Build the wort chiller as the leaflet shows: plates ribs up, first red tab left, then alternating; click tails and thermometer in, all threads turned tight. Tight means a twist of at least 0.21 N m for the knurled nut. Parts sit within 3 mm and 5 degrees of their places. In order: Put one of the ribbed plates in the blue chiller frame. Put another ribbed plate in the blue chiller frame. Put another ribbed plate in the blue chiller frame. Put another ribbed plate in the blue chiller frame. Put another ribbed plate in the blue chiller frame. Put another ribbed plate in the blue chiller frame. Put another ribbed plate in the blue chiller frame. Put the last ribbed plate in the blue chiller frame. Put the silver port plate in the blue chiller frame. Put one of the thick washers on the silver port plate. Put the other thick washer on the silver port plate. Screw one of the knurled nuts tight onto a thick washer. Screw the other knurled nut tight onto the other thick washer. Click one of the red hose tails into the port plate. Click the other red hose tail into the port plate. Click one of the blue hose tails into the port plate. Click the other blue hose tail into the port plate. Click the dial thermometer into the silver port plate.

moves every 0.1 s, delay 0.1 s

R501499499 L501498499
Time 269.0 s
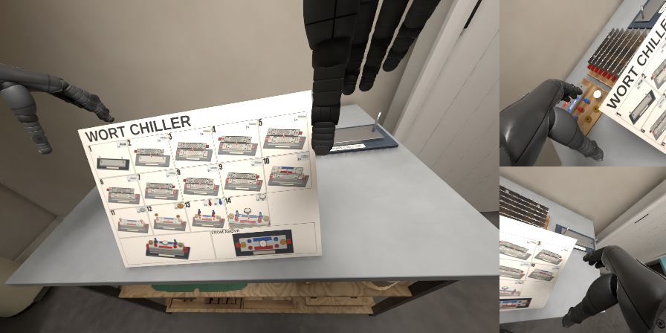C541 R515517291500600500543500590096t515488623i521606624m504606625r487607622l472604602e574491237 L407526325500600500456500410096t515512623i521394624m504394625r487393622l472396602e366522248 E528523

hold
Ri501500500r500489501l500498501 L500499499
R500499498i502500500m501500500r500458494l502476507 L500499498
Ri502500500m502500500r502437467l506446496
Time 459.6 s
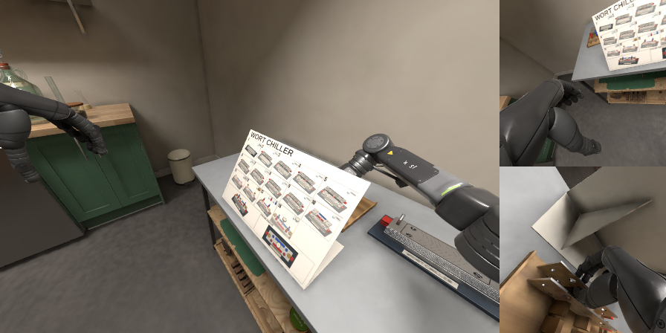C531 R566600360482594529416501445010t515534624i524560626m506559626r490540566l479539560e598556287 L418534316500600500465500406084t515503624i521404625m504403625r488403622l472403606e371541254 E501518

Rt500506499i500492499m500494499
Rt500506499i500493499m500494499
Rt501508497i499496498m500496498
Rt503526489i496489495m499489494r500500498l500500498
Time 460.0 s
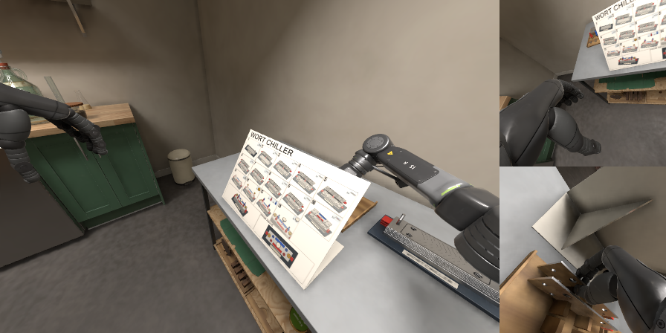C531 R566600360481594529416500445001t515538625i525554626m506554626r490540566l479539560e597556287 L418534315500600500465500406084t515503624i521404625m504403625r488403622l472403606e371541254 E501518

Rt506540477i495482490m498482488r500500497l500500497
Rt507543473i495479489m498479486l501500497
Ri496478488r500500497l501501497
Rr500500497
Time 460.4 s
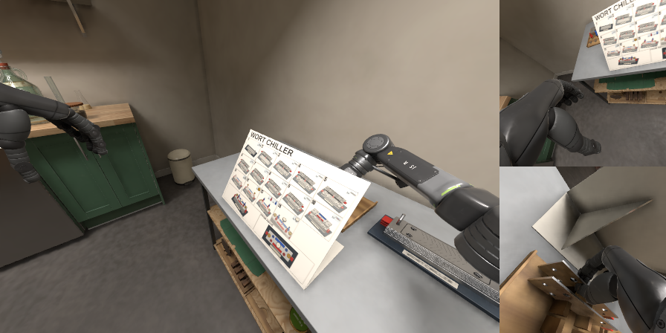C531 R566600360481594529416500445000t515541624i522553625m507553625r490540563l479539557e597556287 L418534315500600500465500406084t515503624i521404625m504403625r488403622l472403606e371541254 E501518

Rl500500498
Rr500500497l500500498
hold
Ri495479489r500501497l500501498
R501498498
hold
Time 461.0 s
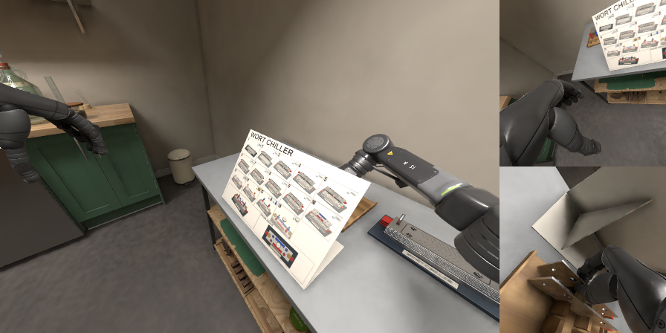C531 R566600360481594529416500445000t515541624i523553625m507553625r490541558l479540553e597556287 L418534315500600500465500406084t515503624i521404625m504403625r488403622l472403606e371541254 E501518

Rm498478486r500501499l500501499
R500498499
hold
Rr499501499l500501499
R500497499
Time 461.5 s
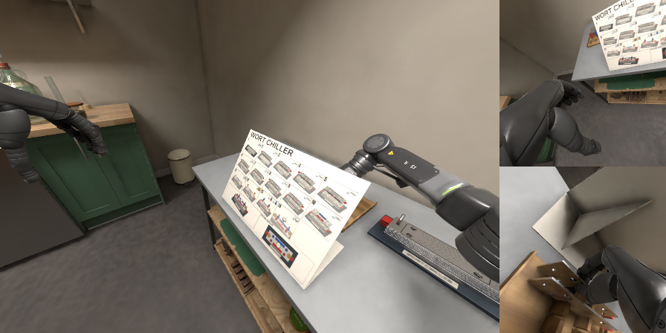C531 R566600360481594529416500445000t515541624i524553625m506553625r490542557l478541552e598556287 L418534315500600500465500406084t515503624i521404625m504403625r488403622l472403606e371541254 E501518

R500487499
R501474499
R501456498
R502446494499503501500
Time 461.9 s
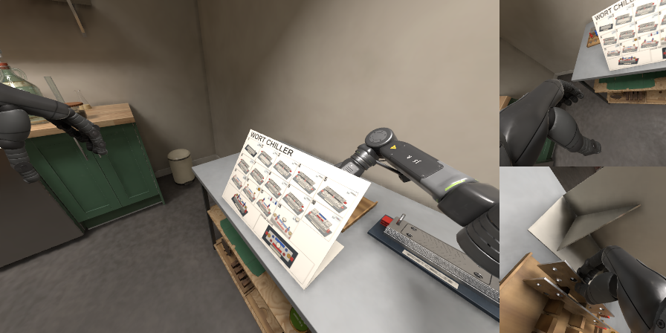C531 R566593360481594528416500445000t515541624i524553625m506553625r490542556l478542551e597554287 L418534315500600500465500406084t515503624i521404625m504403625r488403622l472403606e371541254 E501518

R510445480496512503500
R519453465492522504500e546484463
R526458451491529505500
R525458443493532505500
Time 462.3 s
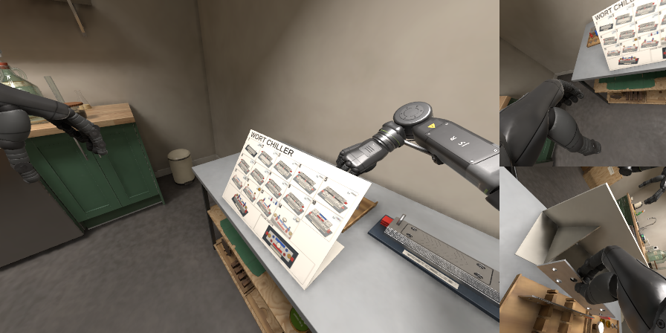C531 R571573351484595525407494463000t515541624i524553625m506553625r490542556l478542551e606546280 L418534315500600500465500406084t515503624i521404625m504403625r488403622l472403606e371541254 E501518

R522459439495532504500
R518461438497530503500t506541474
R512465439499528502500
R508471442500526502500
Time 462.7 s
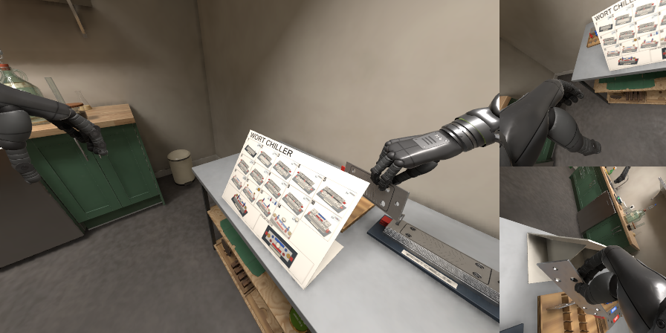C531 R579558328490596525401489506000t515541624i524553625m506553625r490542556l478542551e627544254 L418534316500600500465500406084t515503624i521404625m504403625r488403622l472403606e370541255 E501518

R504479453501521501500
R502486466501515501500
R500492482500508500500
hold
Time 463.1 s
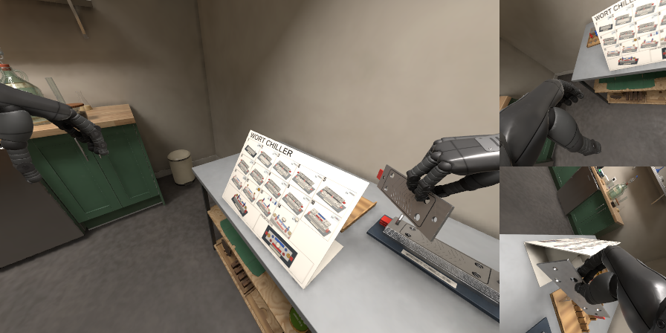C531 R581550311496596529406487532000t515541624i524553625m505553625r490542556l478542551e634547235 L418534316500600500465500406084t515503624i521404625m504403625r488403622l472403606e370541255 E501518

hold
hold
hold
B499499496
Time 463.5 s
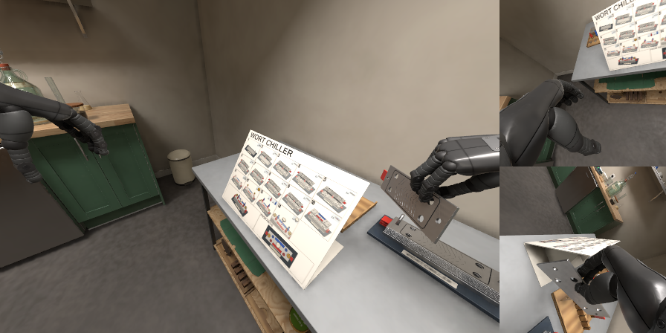C531 R581550311497596528406487533000t515541624i524553625m505553625r490542556l478542551e634547234 L418535316500600500465500406084t515503624i521404625m504403625r488403622l472403606e370541255 E501518

B496496485
B490491467
B485486450
B482482437
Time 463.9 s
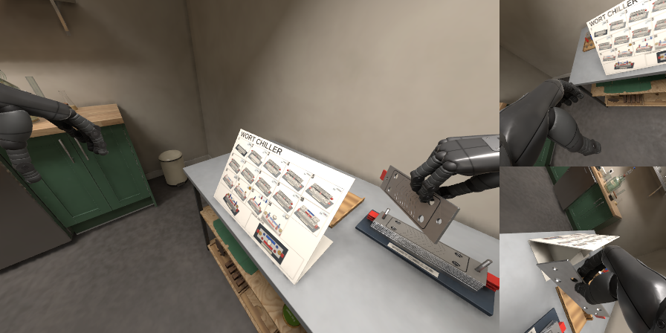C532 R581550310497596528406488533000t515541624i524553625m505553625r490542556l478542551e634547236 L418535316500600500465500406084t515503624i521404625m504403625r488403622l472403606e370541252 E501518

B480480431
B480481433
B482484441
B487488454
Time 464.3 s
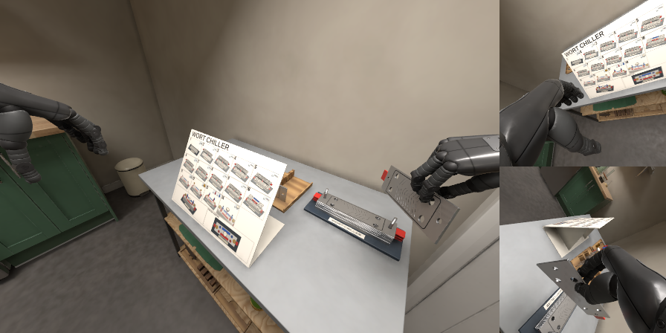C531 R581550310497596528406487533000t515541624i524553625m505553625r490542556l478542551e632547238 L418534316499600500465500406084t515503624i521404625m504403625r488403622l472403606e368541253 E501518

B492492472
Rt505541475m499478485 B497496486
B497495485
B495489470
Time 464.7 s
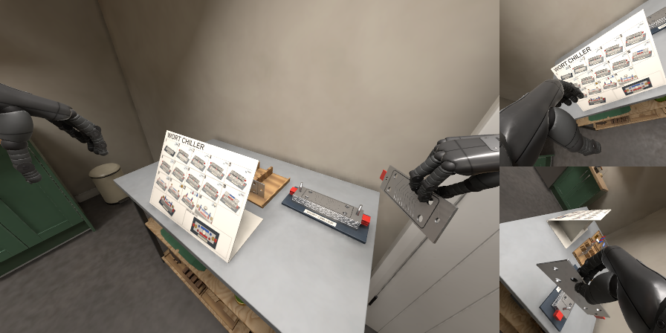C531 R581550311497596528406487533000t515541624i524553625m506553625r490542556l478542551e634547235 L418534316500600500465500406084t515503624i521404625m504403625r488403622l472403606e370541255 E501518

B491482452
R506499495501500501500 B489478439
B487476432
B487476433
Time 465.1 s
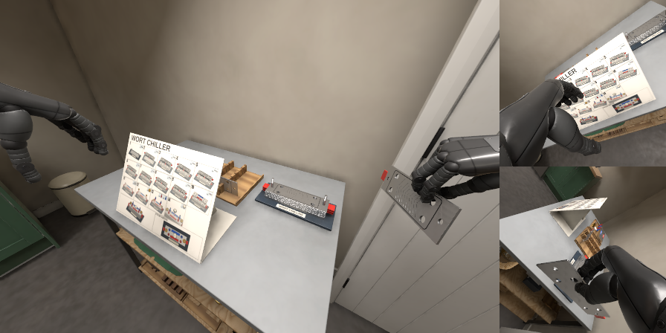C531 R582550310497596528407487533000t514541624i524553625m506553625r490542556l478542551e632547237 L418534316500600500465500406084t515503624i521404625m504403625r488403622l472403606e368541252 E501518

R497498500 B488478440
B491483453
B494489470
hold
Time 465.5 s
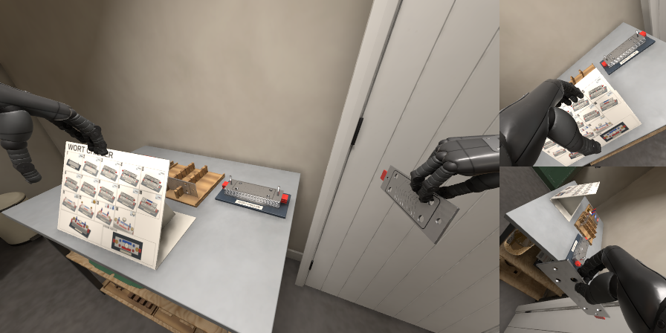C531 R581550311496596528406487533000t514541624i524553625m506553625r490542556l478542551e632547236 L418534316499600500465500406084t515503624i521404625m504403625r488403622l472403606e368541254 E501518

hold
hold
hold
hold
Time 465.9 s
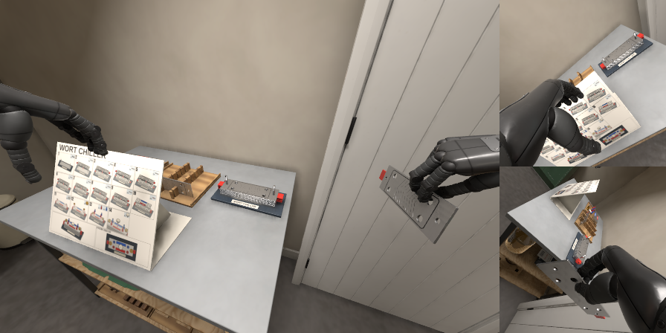C531 R581550311497596528406487533000t514541624i524553625m506553625r490542556l478542551e635547234 L418535316500600500465500406084t515503624i521404625m504403625r488403622l472403606e371541255 E501518

hold
Rt505540475i495480490m498477484
hold
hold
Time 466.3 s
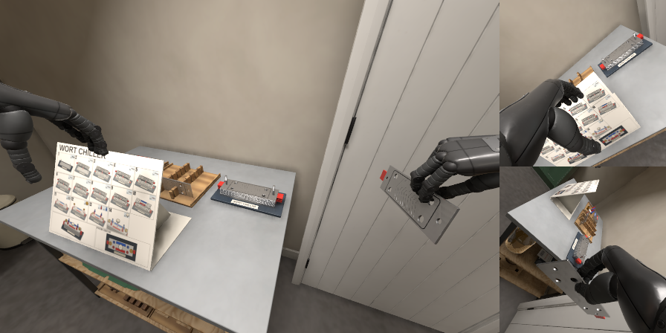C531 R581550311496596528406487533000t515541624i524553625m506553625r490542556l478542551e634547234 L418534316500600500465500406084t515503624i521404625m504403625r488403622l472403606e370541255 E501518

hold
R491497502501497502500 L507499501502502498500
R481495506502494505500 L515498505505505496500
R466493512503490508500 L527498510508509494500
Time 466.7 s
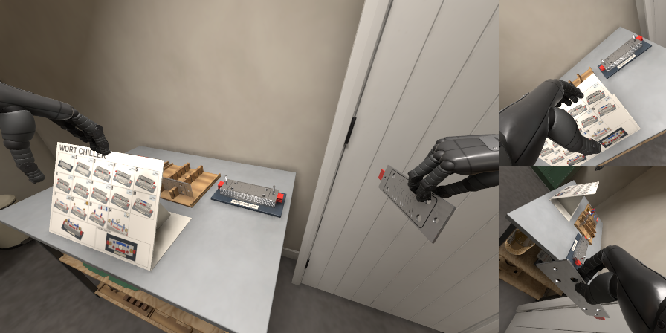C531 R579549311494596529406485530000t515541624i524553625m507553625r490542556l478542551e634547234 L420534317501600502463502407084t515503624i521404625m504403625r488403622l472403606e370542255 E501518

R456491516503487511500 L537498514511513492500
R448489519504484513500 L546498516514516490500
R447489519505483514500 L549497518515517488500
R446489519505483514500 L551497518516518488500e506512513
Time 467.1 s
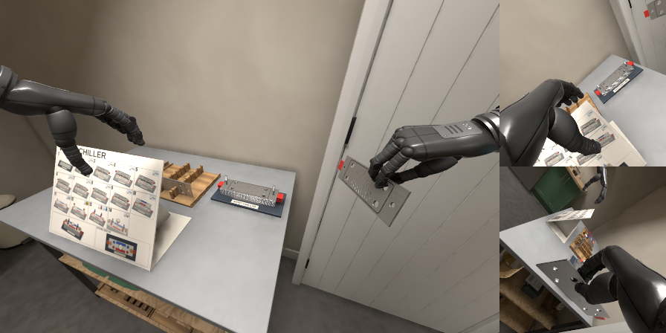C531 R560546318474592529405470511000t515541624i524553625m507553625r490542556l478542551e631545244 L436534323514598516448521417084t515503624i521404625m504403625r488403622l472403606e372544258 E501518

R447490519504483514500 L551498519516517488500e508512515
R446489520505483514500 L552498519516518488500
R446490520505484514500 L552499520515518487500
R446490521505484514500e467504546 L551498521516518487500
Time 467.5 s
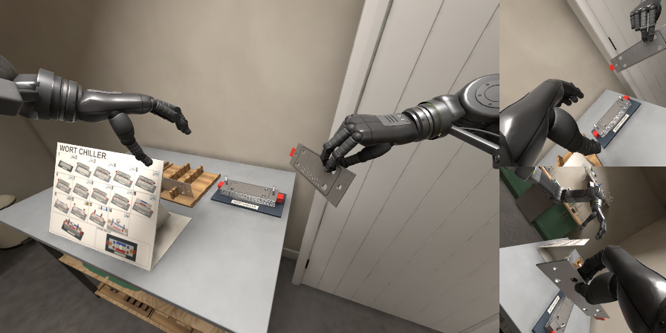C531 R538542326451583525413452487000t515541624i524553625m507553625r490542556l478542551e623545261 L458533332535589530435546439084t515503624i521404625m504403625r488403622l472403606e376549265 E501518

R446490520504484514500 L551499520516517487500
R447490520504484513500 L547499519515516488500
R450490518504485513500 L543498517513514489500
R460493514504488510500 L533498513510511492500e524516520
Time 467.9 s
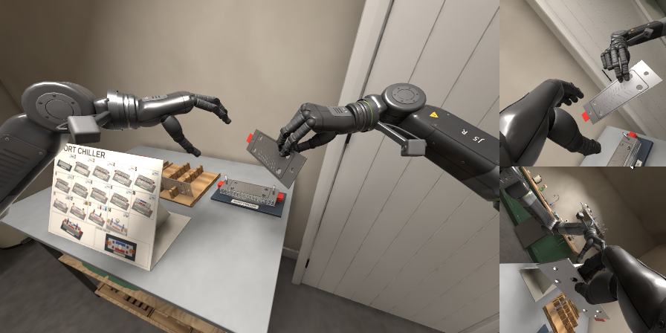C531 R515538334432571516428439467000t515541624i524553625m507553625r490542556l478542551e608547278 L478532340557574536434567466084t515503624i521404625m504403625r488403622l472403606e385558276 E501518

R472494509503491508500 L523499508507508495500
R486496504 L511498503504504497500
hold
R500499499 L501499499
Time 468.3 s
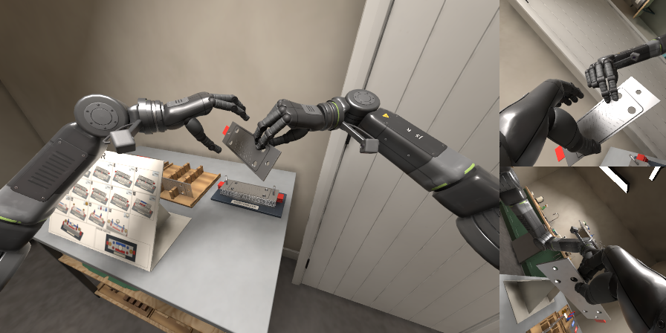C531 R505537338424564510438434457000t515541624i524553625m507553625r490542556l478542551e596549288 L487532344565567536436574479084t515503624i521404625m504403625r488403622l472403606e392563282 E501518

hold
hold
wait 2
Rt505540476m497476483r500501500 L501500498
hold
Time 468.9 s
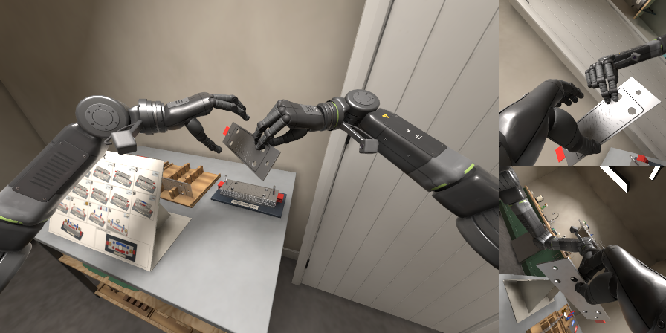C531 R505537338424564510438434458000t515541624i524553625m507553625r490542556l478542551e596550288 L487532344565567536436574479084t515503624i521404625m504403625r488403622l472403606e392563282 E501518

hold
hold
L503505501499500495500
L507513503497499490500
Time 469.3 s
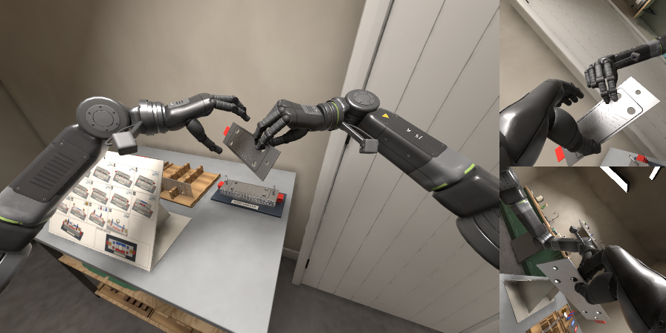C531 R505537338424564510438434458000t515541624i524553625m507553625r490543556l478542551e596550288 L487532344565567536436574479084t515503624i521404625m504403625r488403622l472403606e392563282 E501518

L511519505495499487500
L513519505496499487500
L513515505497499492500
L512511504499500497500
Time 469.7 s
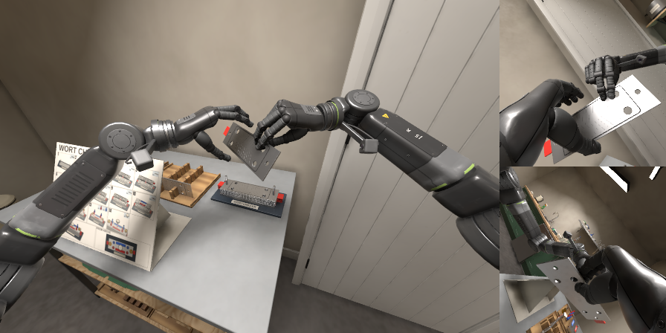C531 R505537338424565510438434458000t515541624i524553625m507553625r490543556l478542551e596550288 L491538346574558534448581474084t515503624i521404625m504403625r488403622l472403606e394572282 E501518

L508504502
hold
hold
hold
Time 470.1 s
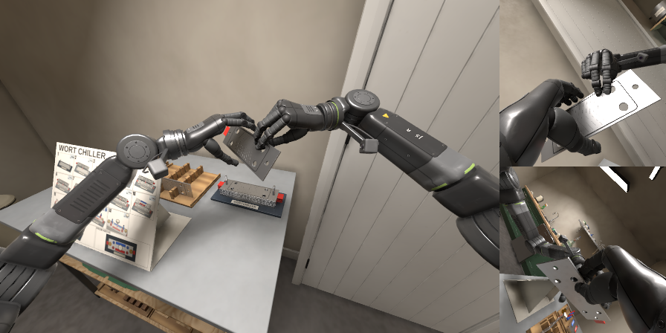C531 R505537338424564510438434458000t515541624i524553625m507553625r490543556l478542551e596549288 L494542348576556533450583473084t515503624i521404625m504403625r488403622l472403606e396575283 E501518

Lt500494500i500507500m500505500r500504500l500503501
Lt500489500i500512500m500511500r500510500l500508503
Lt500488500i501511500m500512500r500511500
Lt500497500i500502500m501500500r500506500l500506502
Lt500493501i500503501m500498500
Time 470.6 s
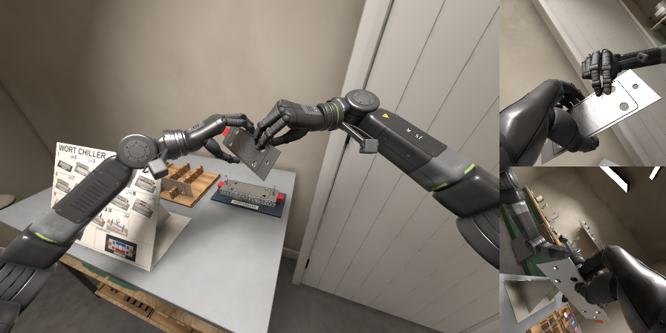C531 R505537338424564510438434458000t515541624i524553625m507553625r490543556l478542551e596550288 L494542348576556533450583473067t515495624i521413625m504413626r488413622l472410609e396575283 E501518

Lt501485500i500507501m500500499
Lt501482499i500509500m500503499
Lt501482499i500511500m500504500
Li500512499m500505500l500503500
hold
Lr500503500
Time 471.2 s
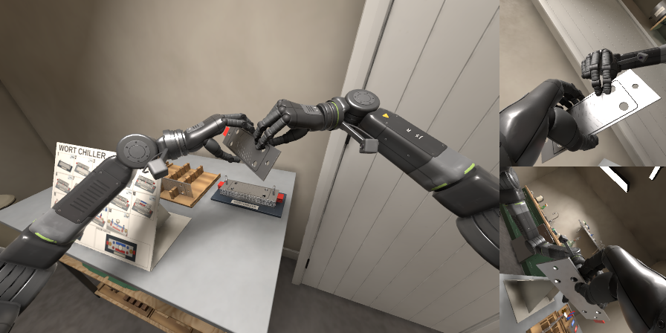C531 R505537338424564510438434458000t515541624i524553625m507553625r490543556l478542551e596549288 L494542348576556533450582473065t515492625i521413626m504412625r488412622l472415610e396575283 E501518

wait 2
Rt502522491i497490496m498487492
Rt499500500i500499500m500499500
Rt500499500i500501500m502501500
Rt501499500i501502500m504502500
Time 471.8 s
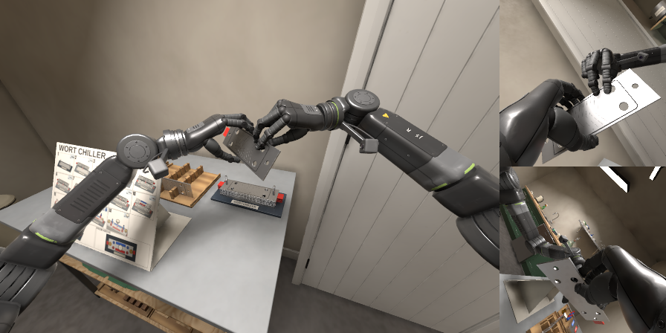C531 R505537338424564510438434458000t514539624i524554626m504554626r490543556l478542551e596549288 L494542348576557533450582473065t515493625i521413625m504413625r488413622l472416609e396575283 E501518

Rt500499499i500502499m501502499
Rt500498499i500502499m501502499
Rt500494500i500506500m501507500r500498503l501498502
Ri500505500m500505500r500499503l500499503
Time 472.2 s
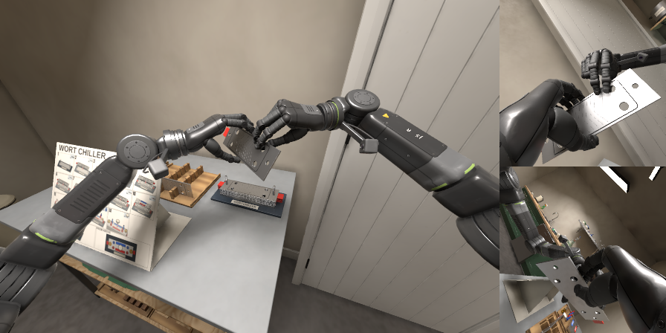C531 R505537338424564510438434458005t515537624i524557625m507557625r490543556l478542551e596550288 L494542348576556533450582473065t515493625i521413625m504413625r488413622l472416609e396575283 E501518

Rr500498507l501498506
Rr500499505l500499504
R503497498r500500504
R507493498r500500502l500500502
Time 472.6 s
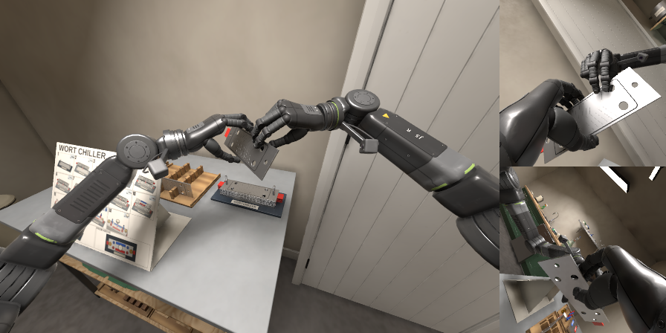C531 R505537338424564510438434458014t515532624i524561625m506561625r490541563l478540557e596550288 L494542348576556533450582473065t515493625i521413625m504413625r488413622l472416609e396575283 E501518

R513488497r500500502
R517484496
R520487496501500499500r500499501l501500501 L501501501498498501500
R521496496502499496500 L501506506495495504500
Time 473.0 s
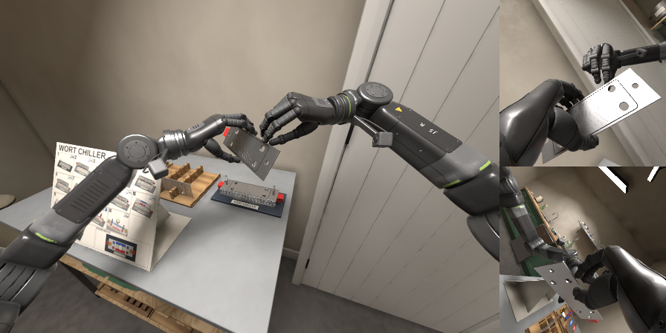C531 R510532337424564510438434458014t515532624i524562625m506561625r490541565l478540558e597548287 L494542348576556533450582473064t515493625i521413625m504413625r488413622l472416609e396575283 E501518

R527505497503499492500r500500501 L503514515490491509500t500481498i499512500m501504500
R537511496504499487500l500500501 L504523524484487514500t500482498i499511500m500505500r500504500
R548514495505499484500 L505530532480483517500t500483498i499510500m500504500
R553515494506499483500 L505534535478481519500t500487499i500508500m500501500r500501500
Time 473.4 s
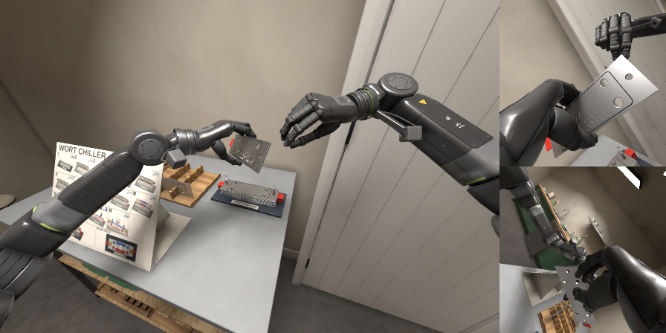C531 R524535336433573513431445454014t515532624i524562625m506561625r490540566l479539559e602545284 L495550355562572532445569452056t515489625i520417625m504419625r488413622l472415609e396568285 E501518

R553515494507499483500 L505535537478480520500t500491499i500506500m500498500l501500500e534469522
R553516494506498482500 L505536538477479521500t500494499i500504500e545469524
R551516494506498482500 L505535538478480521500t500495499i500503500m500498500r500500499e554472523
R548515495506499483500 L505533536479481519500t500496500i500502500m500498500l500499500
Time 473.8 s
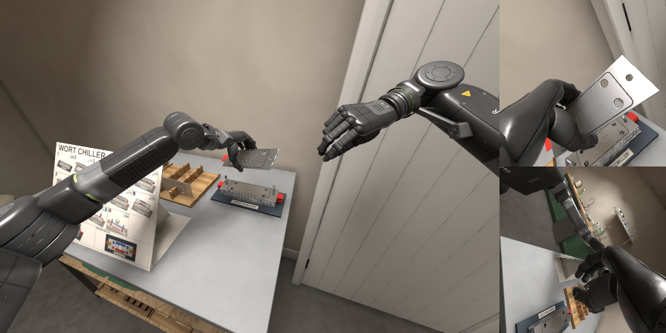C531 R546543335452585519421466449014t515532624i524562625m506561625r490540566l479539560e608542277 L496566370532593518448533421058t515491624i521417625m504418625r488413622l473415609e408556293 E501518

R546514495506499483500 L504532531481483517500t500497500i500501500
R546514494505499483500 L503535523485486514500r500501500
R544514494505499484500 L502536515490491510500t500495500i500502500r500502500
R534511495504499488500 L500532507t500491500i500505500m500501500r500503500
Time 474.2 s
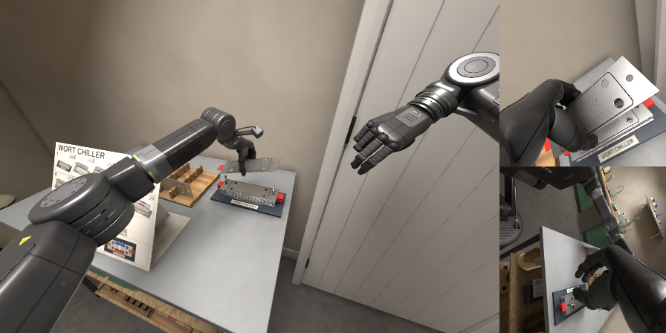C531 R566549333472593525417489446014t515532624i524562625m506561625r490540566l479539560e613540272 L496580381509600498463501407060t515491624i521416625m504416625r488413621l472414609e432549299 E501518

R522506497503499492500 L499524501499498502500t501489500i500506500m500502500
R509502498 L499512499
R502499498500500498500 L500503498t500492499i500505500
R499499499500500499500 Lt500494499i500504500m500499500
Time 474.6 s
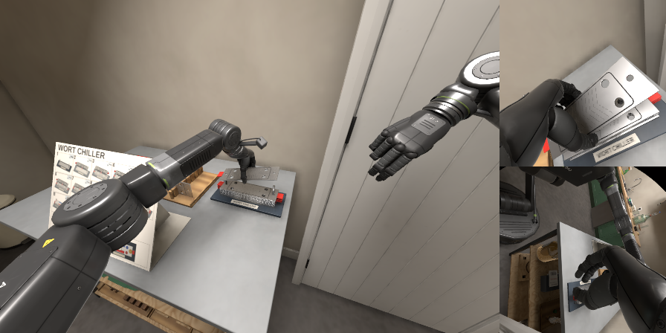C531 R575552333480594528417499445014t515532624i524562625m506561625r490540566l479539560e616540269 L496589383507600496466498406058t515490625i521417625m504418625r488414621l472414609e437552300 E501518

R499499499 Lt499496500i500503500
hold
Lt500496500i500502500m500499500
Lt500495500
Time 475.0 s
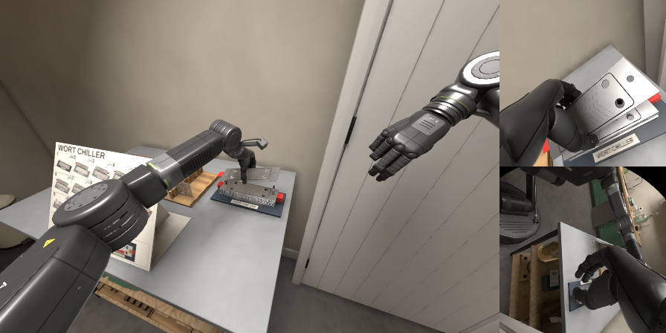C531 R575552333481594528417500445014t515532624i524562625m506561625r490540566l479539560e615540269 L496589382506600496466498406060t515492624i521417625m504417625r488415621l472414609e437553300 E501518

R497499499 L498498499t500490499i500505500m500501500r500502500
Lt500487499i500506500m500502500
Lt500488499
Lt500492500i500505500
L499498498t500494500i500504500m500499500r500501500
Lt500496500i500503500m500498500
L499499498501501502500t500496500i500502500
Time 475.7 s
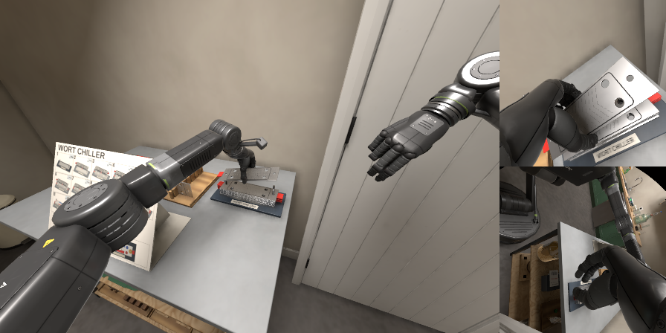C531 R574552333481594528417500445014t515532624i524562625m506561625r490540566l479539560e615540269 L496589383506600496466498406058t515491624i521417625m504418625r488415621l472413609e437553300 E501518

L499501498501501505500t500497500
L500503497502501507500t500496500
L501503497502501508500t500492500i500504500m500501500
L501504497502501508500t500488499i500506500m500502500r500502500
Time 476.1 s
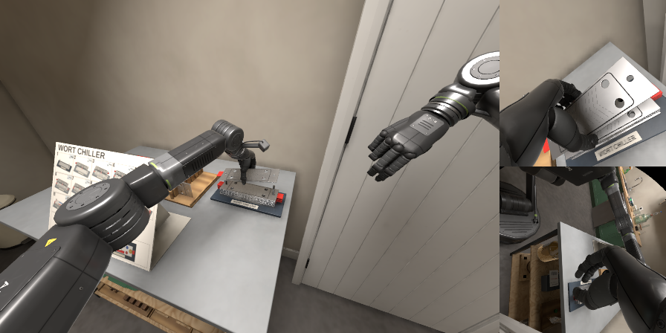C531 R574552333481594528417500445014t515532624i524562625m506561625r490540566l479539560e615540269 L496590382501600497465497406060t515492624i521417625m504417625r488415621l472413609e438552300 E501518

L500504497502501508500
L499504497502501506500t500491499i500505500r500501500
L499503498t500494500i500504500m500499500
L499504498t500495500i500503500
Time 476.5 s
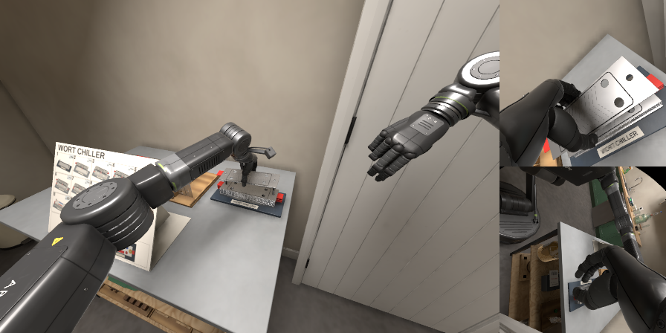C531 R574552333481594528417500445014t515532624i524562625m506561625r490540566l479539560e615540269 L496592382490600500464496407058t515490624i521417625m504418625r488415621l472413609e440552300 E501518

L499504498t500496500i500502500
L499503498t500496500m500499500
Lt500497500
L499499499t499496500
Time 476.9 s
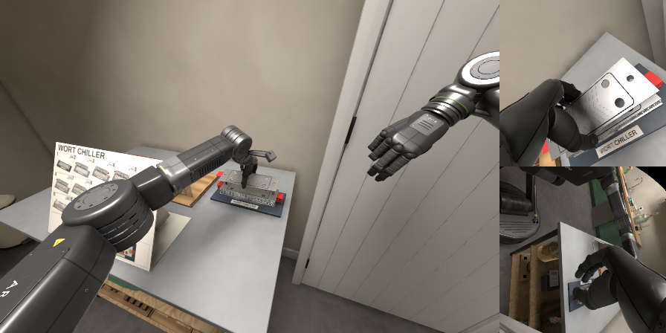C531 R574552333481594528417500445014t515532624i524562625m506561625r490540566l479539560e615540269 L496594382489599500464496407059t515491624i521417625m504417625r488415621l472413609e439553300 E501518

Lt499494500
Lt500491500i500504500m500501500
L500498499500500500500t500490500i500505500
L500498499499500501500r500501500
